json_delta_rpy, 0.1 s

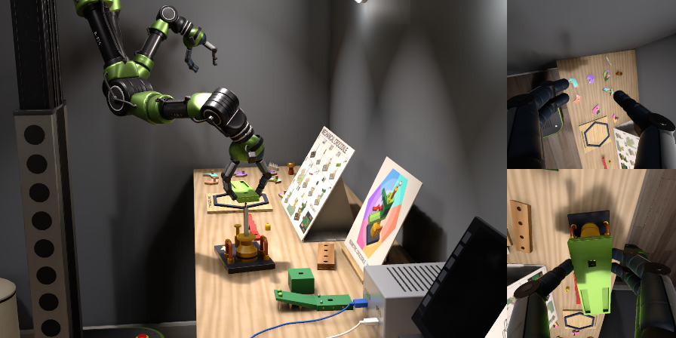R 502 -563 197, -4 7 -100, -98 -18 2, 48, tips 0 -32 145, 12 33 146, -12 33 147. L 422 457 446, 33 23 -91, 93 -26 27, 63, tips 0 41 145, 12 -40 146, -12 -40 146. Base. Camera 382 -2247 650, 8 97 -23, 100 -9 -1

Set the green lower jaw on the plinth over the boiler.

{"right": {"position": {"x": 0.1, "y": 0.0, "z": -1.7}, "grip": 0.26}, "left": {"grip": 0.51}}
